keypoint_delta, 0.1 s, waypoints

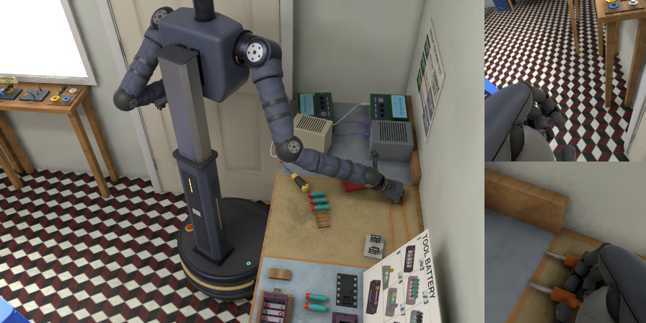R 473 1313 1181, 2 90 43, 99 6 -16, 5, tips 17 33 106, 18 62 108, 6 44 74, -10 40 66, -21 39 59. L -464 1227 1738, -8 91 41, 98 0 19, 11, tips 17 -28 106, 18 -66 108, 7 -43 74, -10 -40 66, -21 -39 60. Base. Camera 1311, -5 68 73, 100 7 0

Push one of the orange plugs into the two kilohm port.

R500501500503500499495500500t500501500i500495500m500500500r500500500l500500500 L500500500505500501496500499t500501500i500500500m500500500r500500500l500500500 B500500501
